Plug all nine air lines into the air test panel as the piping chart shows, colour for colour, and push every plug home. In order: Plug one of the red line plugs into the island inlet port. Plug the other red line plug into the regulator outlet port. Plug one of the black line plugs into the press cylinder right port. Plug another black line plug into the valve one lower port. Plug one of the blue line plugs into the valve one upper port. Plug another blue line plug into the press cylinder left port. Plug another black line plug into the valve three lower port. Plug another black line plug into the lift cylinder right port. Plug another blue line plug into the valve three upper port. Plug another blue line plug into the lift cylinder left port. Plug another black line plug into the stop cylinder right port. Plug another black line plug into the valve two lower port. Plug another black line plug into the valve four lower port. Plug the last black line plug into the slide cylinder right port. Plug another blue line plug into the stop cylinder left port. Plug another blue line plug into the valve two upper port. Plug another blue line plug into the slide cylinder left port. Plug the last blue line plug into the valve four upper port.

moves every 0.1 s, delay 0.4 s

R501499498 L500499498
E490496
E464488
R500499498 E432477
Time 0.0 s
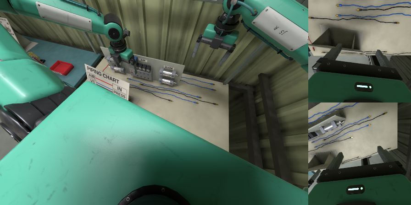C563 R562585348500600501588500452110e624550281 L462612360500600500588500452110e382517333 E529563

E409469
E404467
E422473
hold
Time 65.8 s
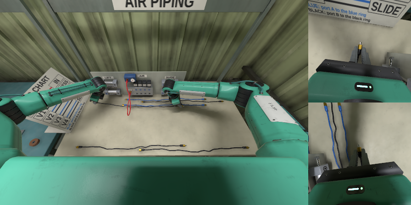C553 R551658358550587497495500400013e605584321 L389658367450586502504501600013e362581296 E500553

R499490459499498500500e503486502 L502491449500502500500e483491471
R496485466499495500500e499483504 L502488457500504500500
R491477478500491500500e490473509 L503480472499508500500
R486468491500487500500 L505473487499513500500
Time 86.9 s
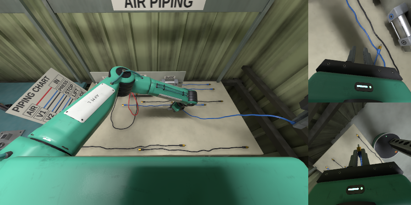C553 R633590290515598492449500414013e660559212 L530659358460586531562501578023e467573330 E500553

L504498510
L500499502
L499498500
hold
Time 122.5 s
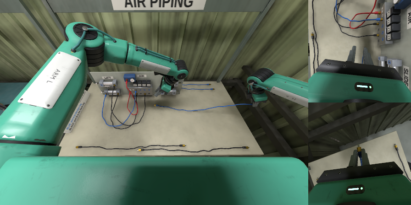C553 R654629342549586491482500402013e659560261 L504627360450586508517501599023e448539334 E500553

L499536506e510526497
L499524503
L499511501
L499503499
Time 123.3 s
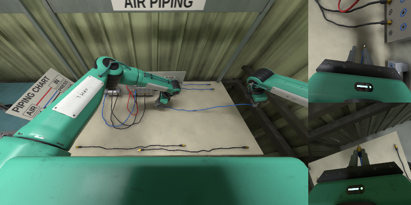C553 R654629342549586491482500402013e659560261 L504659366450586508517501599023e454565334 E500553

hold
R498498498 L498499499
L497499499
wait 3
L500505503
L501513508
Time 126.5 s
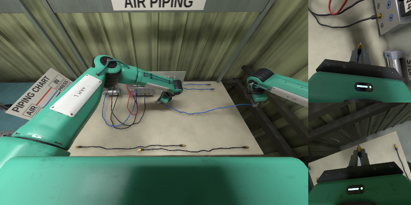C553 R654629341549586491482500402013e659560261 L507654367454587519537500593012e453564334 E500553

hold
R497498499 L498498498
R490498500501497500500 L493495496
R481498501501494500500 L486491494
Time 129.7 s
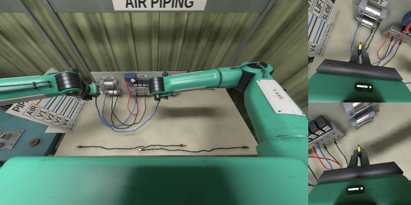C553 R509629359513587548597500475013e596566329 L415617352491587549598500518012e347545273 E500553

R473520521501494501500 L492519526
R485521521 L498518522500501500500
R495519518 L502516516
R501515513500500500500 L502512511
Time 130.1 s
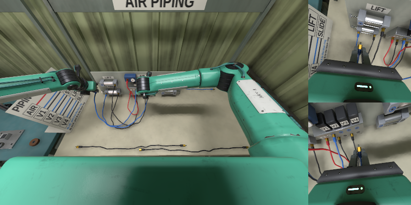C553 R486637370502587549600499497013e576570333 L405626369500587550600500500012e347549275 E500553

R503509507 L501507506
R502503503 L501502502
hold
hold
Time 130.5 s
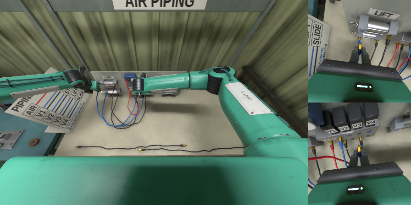C553 R482646378500587550600500500013e570575333 L404634377500587550600500499012e350550282 E500553

hold
L501499499
L501499499
R503500500 L503499499
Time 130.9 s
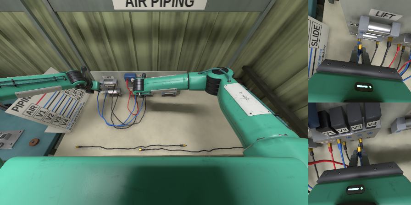C553 R482647379500587550600500500013e570575333 L404635378500587550600500499012e351551283 E500553

hold
R503499499
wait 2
R501499499 L501499499
R501499502 L501499503
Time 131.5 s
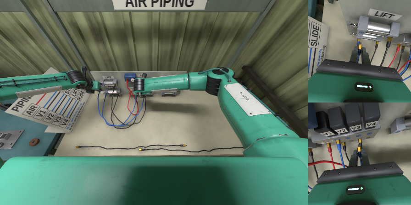C553 R482647379500587550600500499013e571576333 L405635378500587550600500499012e351551283 E500553

R502498505 L500498508
R503497510 L500497513
R504497514 L500497515e509496515
R503498515 L500498515
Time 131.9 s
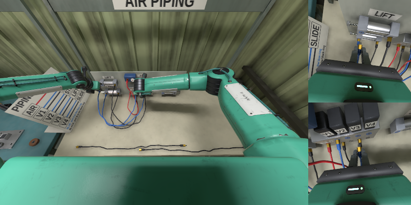C553 R483647380500587550600500499013e571575333 L405635379500587550600500499012e351551284 E500553

R502498513 L500498513
R501499511 L501499511
R501499511 L501499511
R501499511 L501499511
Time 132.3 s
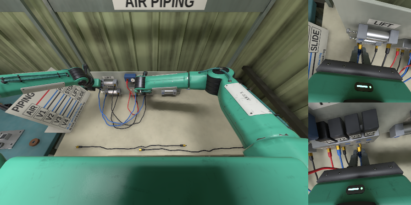C553 R484647384501587550600500499013e571575333 L404635384500587550600500499012e353550287 E500553

R501499510 L501499510
hold
hold
R501499501 L500499502
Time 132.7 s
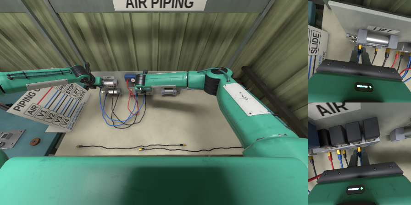C553 R484647389501587549600500499013e569575334 L404635389500587549600500499012e355550292 E500553

R501499497 L501499497
R501499496 L501499496
hold
hold
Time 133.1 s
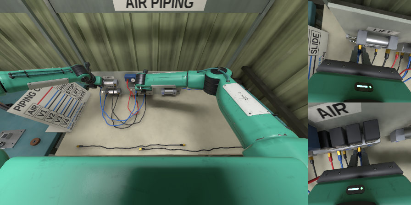C553 R484647390501587548600500500013e569576334 L404635390500588548600500499012e356550293 E500553

R502499497500500500515 L501498498500500500514
R502499497500500500511 L501498498500500500511
hold
R501498499 L501499498
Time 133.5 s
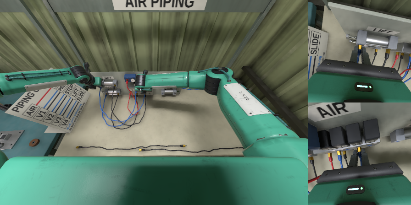C553 R484647387500587550600500500013e570575333 L404635387500587550600500499012e355550289 E500553

R500497499 L501498498
R500493496 L501494496
R501488491 L501488492
R503482482500502500500 L499481482500499500500
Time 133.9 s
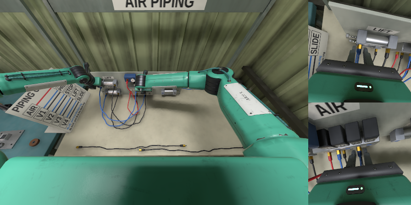C553 R484647387500587550600500500024e570575333 L404635387500587550600500499023e355550290 E500553

R506478473500504500500 L498477474500496500500e489493480
R509481465500508500500 L495481466500492500500e489495478
R513487461500512500500 L493487463500487500500
R519494461500516500500 L492496462500484500500
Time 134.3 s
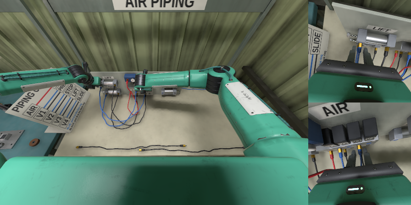C553 R484644385500587550600500499024e571574333 L404632385500587550600500500023e354550287 E500553

R524500462500519500500 L492503462500482501500
R527505462499520499500 L491509462500480501500
R530507463499520499500e509516496 L491512462500480500500
R531508463500520499500 L491513462499480500500
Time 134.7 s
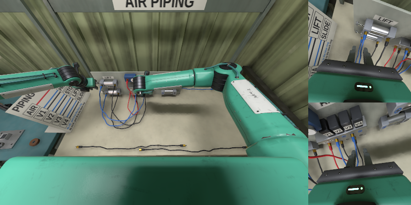C553 R488637370507586550599500486024e575570333 L401625371493587550599500514023e348548277 E500553

R530508463500520500500 L492513462499481500500e498504493
R530508462500520500500e508498499 L492513461500481500500
R531508462500520499500e503482503 L491514461500480500500
R530508463500520499500e499476504 L491514461499480500500
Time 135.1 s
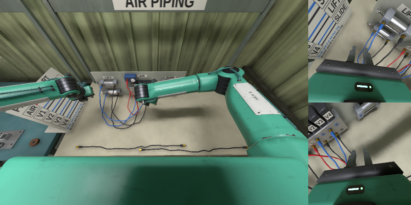C553 R499639355521587545591500458024e579574332 L397629355479586546591500542023e345552269 E500553

R530508463499521500500e500477503 L491513461499481501500
R531508462499521500500e500480502 L492513460500480501500
R531507461499520499500e505488501 L493513461500480500500e498510489
R530507461499520500500e509503497 L493513461500480500500
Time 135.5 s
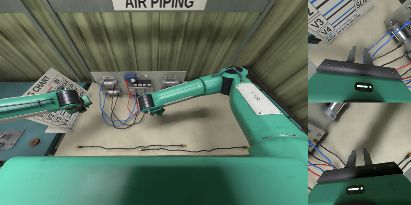C553 R513643337534586537573501431024e583571332 L392637337466587536572500569023e342555264 E500553

R529508462500520500500e512505497 L492513460499481500500
R530508461500520500500e510501497 L492513460499481500500
R530508461499520499500e514505496 L493514460500480500500
R528507462499520499500e519512494 L493514461500480500500
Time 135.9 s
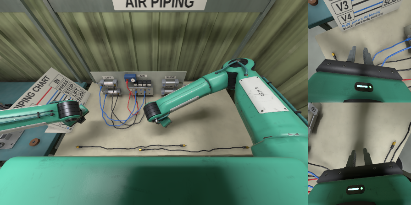C553 R525646321543587525549500413024e585566332 L388642320457587525549500587023e341559259 E500553

R527508463500520500500 L494514462500481500500
R524512468500517500500 L495516468500484501500
R520517473499514500500 L496520475499487501500e501508500
R512517483499509500500 L498519485499491500500e501510502
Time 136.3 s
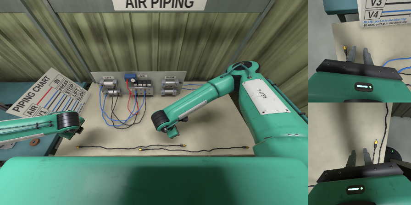C553 R538650305549587511522500402024e592569330 L384649303452587511522500598023e340560253 E500553

R506514492500504500500 L500515493e500506504
R503508497 L500507498500499500500
R501503498500501500500
R501500499
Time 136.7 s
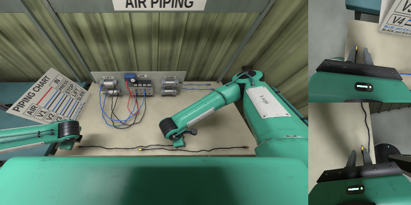C553 R545656295550587501502500400024e598576327 L382656293450586501503500600023e340562252 E500553

hold
hold
hold
hold
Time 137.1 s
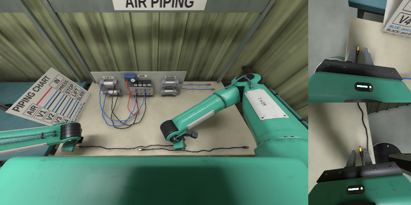C553 R546659294550587499499500400024e599579326 L382659292450586500501501600023e340564253 E500553

L501499499
R500500499
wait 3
R501507498500499500500 L502507499500499500500
R502516498 L503515498
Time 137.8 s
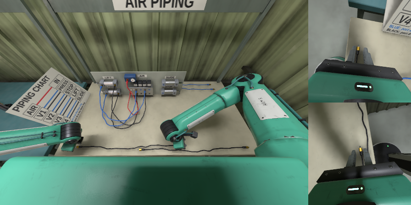C553 R546659294550587499499500400024e599579326 L382659292450586500501500600023e340564253 E500553

R502523498500499500500 L503522499500499500500
R502525499500498500500 L503524499500498500500
R502521499 L503520498e503512510
R501514499 L502513498e502509505
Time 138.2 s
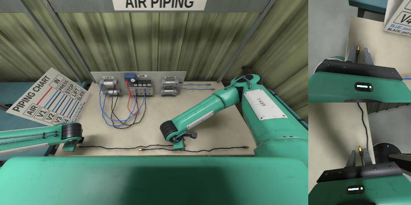C553 R546661294550587500500500400024e599579326 L382661292450587500500501600023e340564254 E500553

R501507498 L501507498
hold
hold
R501500500501500500476 L501499500500500500476
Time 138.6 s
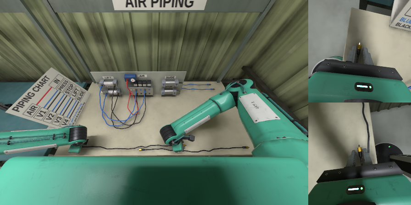C553 R546670293550586500502499400024e597585325 L383671292450586498498501600023e342569260 E500553

hold
R500499499
hold
L501498499
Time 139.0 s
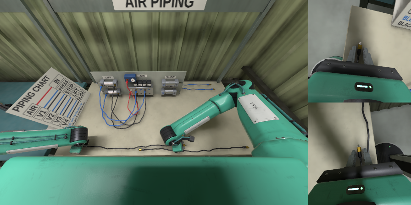C553 R546672293550587501502500400022e597586325 L383672292450587499498501600023e342570261 E500553

R501495499 L501494499
R500487499500498501500 L501487499501502500500
R498475500500494501500 L504475499501506500500
R496466500500490500500 L506465500500511500500
R494464500500487499500 L507463501500513500500
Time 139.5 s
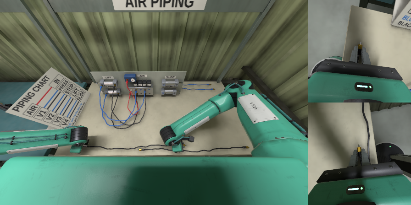C553 R546672293550586501502500400013e597586325 L383672292450587499498501600013e343570261 E500553

R494467501500488499500 L507467501500512500500
R497480501500492500500 L505479501500508501500
R500492500 L502491500
hold
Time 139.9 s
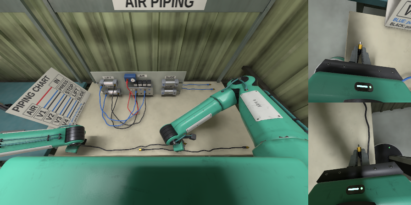C553 R545662294549587505510500400013e596581327 L384663292450587503507500600013e341567255 E500553

hold
hold
L501499498
hold
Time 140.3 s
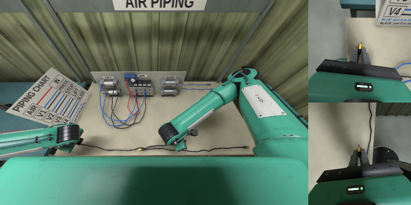C553 R543653294549587511522500403013e594574329 L386653293451586509519501598013e340564250 E500553

hold
R501495503500497500500 L505493505500503500500
R501489508500494500500 L511486511500506500500
R501481515500490500500 L518478519500510500500
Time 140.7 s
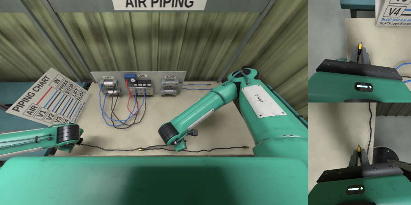C553 R543653294549587511522500402013e594575329 L386653293451586509519501598013e340564250 E500553

R501475521500487500500e504468502 L524472526500514500500
R501473526500484500500e507462501 L531471533501517500500
R501476529500483500500 L536476535501518500500
R501480534500483500500 L540482536500518500500e515501550
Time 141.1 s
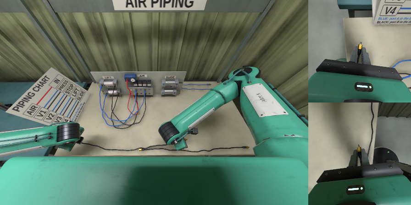C553 R543651296548587513526500404013e594572329 L388651295451587511523500597013e340564251 E500553

R501483537500483500500 L542486536500518500500
R502485538500482501500 L544487536500518500500
R502486537500482501500 L545489535500518500500
R501486538501482501500 L546489536501518500500e527498547
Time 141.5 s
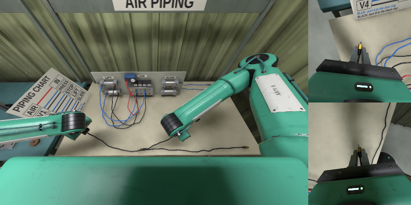C553 R543641307544587524548500412013e597558330 L401640309455587523546500589013e343565264 E500553

R501486539501483500500 L546489536501518500500e529496544
R501488538500483500500 L545489536500518500500e528494539
R500490537500483500500 L545489536500518499500e529493535
R500497535500482501500 L545488535501518499500
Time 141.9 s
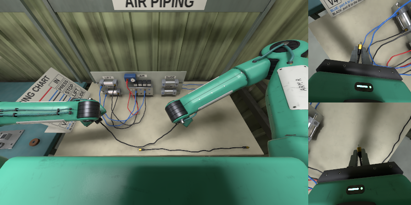C553 R543634323536587534569500427013e605546325 L419634324463587533567501574013e352565285 E500553

R500505533501482501500 L545490534501518499500
R500515531501483501500 L543497534500518500500
R498522530500483500500 L541506533500518500500e526502523
R498526530500482500500 L536520530500518499500e525506519
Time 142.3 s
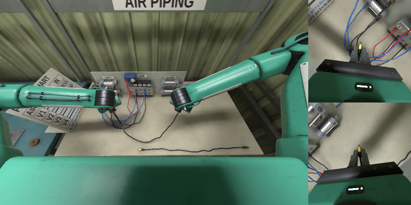C553 R543629340527587542585499447013e611539321 L438630341473587542584501553013e364563303 E500553

R498527529500482501500e506519499 L533531527501518499500
R498526528500484501500e507524499 L530538525501517499500
R498527527501487500500e502523502 L528540524500515500500
R499526526501491500500 L522538523500510500500
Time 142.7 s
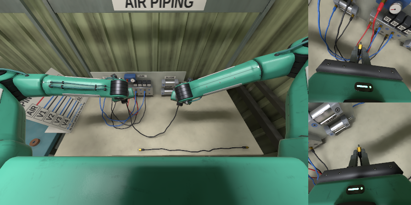C553 R543635354515587548596500471013e615541319 L457629356485587547596501529012e376562314 E500553

R499525523500494501500 L516535522500506499500
R499522519 L508528520501503499500
R499518515 L502522516
R499513509 L499516511
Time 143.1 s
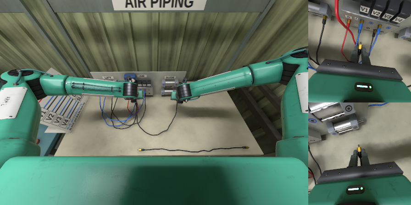C553 R542646367503587550600500494013e617550319 L470645367497587550600501505012e386568320 E500553

R499507505 L499509507
R500503502 L499504502
hold
hold
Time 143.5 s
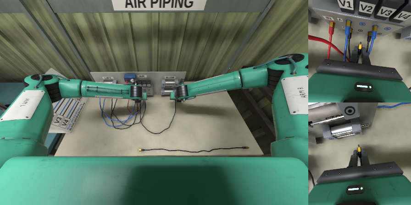C553 R542657377500587550600500499013e613556321 L475658376500587550600500499012e393576322 E500553

hold
hold
hold
R500498499 L499499499
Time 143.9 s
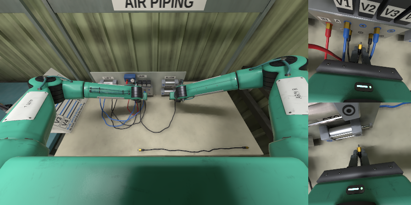C553 R542659378500587550600500499013e612558322 L475660378500586550600500499012e393578323 E500553

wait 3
R500499502 L499498504
R501498507 L498498508
R502497512 L498498513e505496504
R502497515 L497499516
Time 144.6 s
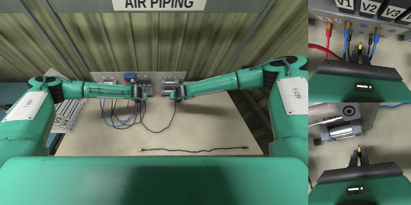C553 R542659378500587550600500499013e612558322 L475660378500587550600500499012e393578323 E500553

R502498515 L498498515
R501498513 L499498513
R500499511 L500498512
R500499511 L500499512
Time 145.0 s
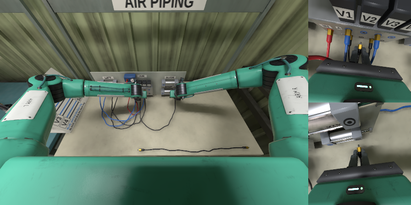C553 R543658383500587550600500499013e611557322 L474660384500587550600500499012e394576324 E500553

R500499511 L500499512
R500499510 L500499510
L499499509
hold
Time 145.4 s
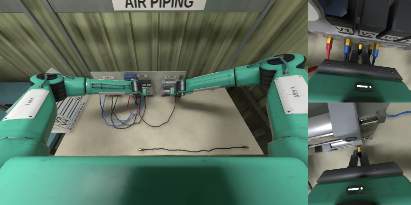C553 R543658388500587549600500499013e610557324 L474660388500587549600500499012e396576325 E500553

hold
R500499501 L499499503
R500499497 L499499498
L499499497
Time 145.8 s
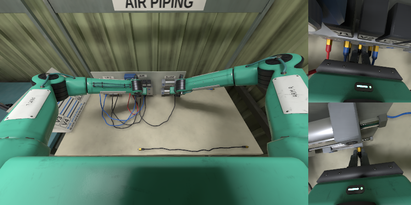C553 R543658390500587549600500499013e609557325 L474660390500588548600500499012e397576326 E500553

R500498497
hold
hold
R500498497500500500514 L499499498500500500514
R500498497500500500511 L499499498500500500511
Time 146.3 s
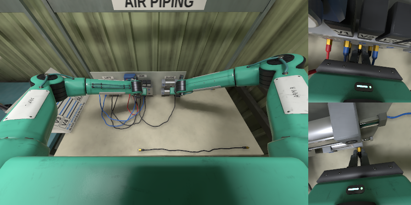C553 R543658388500587550600500499013e610557323 L474659388500587550600500499012e396576324 E500553

hold
hold
R500497498e498498502 L500497497
R500492495e499493501 L500491494e501499501
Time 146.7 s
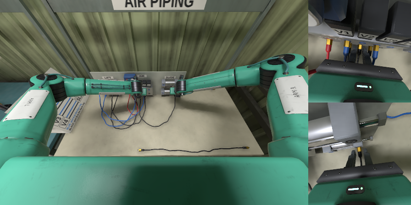C553 R543657387500587550600501500026e610557323 L474660388500587550600500499025e395576324 E500553

R501485487500501499500 L499484488500499500500e494491499
R503480478500502499500 L496479478500498500500e491488498
R504479471500506500500 L494479469500494500500e489490496
R508483465500511500500 L492483461500489500500e490496495
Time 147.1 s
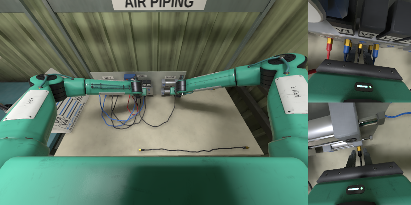C553 R543657387500587550600501499024e610557323 L474659387500587550600500499023e395576324 E500553

R511488463500515500500 L493488458500485500500e493501496
R514493464500518500500 L493494456500483500500e499506498
R516497465500519500500 L496497456500481500500e505509501
R519500464500520499500 L497499455500480501500
